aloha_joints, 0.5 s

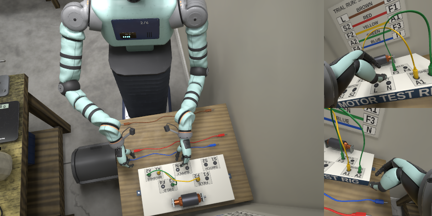R joints 41 24 -39 88 41 -69 91, 570 -50 973, 12 48 -87, 98 -20 3, 12, tips 13 22 104, 13 57 105, 6 36 61. L joints 20 13 -16 95 4 -53 76, 587 158 975, 53 -33 -78, -83 -40 -39, 12, tips 13 -21 105, 13 -57 105, 6 -36 61. Torso joints 360. Base. Camera 715 54 2032, -35 4 -94, 6 100 2
[0.353, 0.226, -0.275, 1.650, 0.069, -0.928, 1.322, 0.15, 0.013, -0.021, 0.105, 0.013, -0.057, 0.105, 0.006, -0.036, 0.061, 0.712, 0.421, -0.675, 1.533, 0.712, -1.212, 1.590, 0.15, 0.013, 0.022, 0.104, 0.013, 0.057, 0.105, 0.006, 0.036, 0.061, 0.360, 0.000, 0.000, 0.000]

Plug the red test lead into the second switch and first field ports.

[0.145, 0.256, -0.334, 1.910, -0.224, -1.051, 1.280, 0.16, 0.013, -0.022, 0.105, 0.012, -0.057, 0.105, 0.005, -0.036, 0.063, 0.772, 0.391, -0.756, 1.615, 0.750, -1.576, 1.617, 0.15, 0.013, 0.022, 0.104, 0.013, 0.057, 0.106, 0.006, 0.036, 0.063, 0.360, 0.000, 0.000, 0.000]
